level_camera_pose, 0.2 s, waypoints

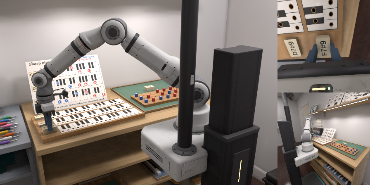R -414 533 1096, 0 100 0, 51 0 -86, 33. Base. Camera 586, -1 33 94, 100 2 0
R396633524500600500551500414033 B500500500

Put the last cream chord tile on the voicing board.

R396635524500600500551500414000
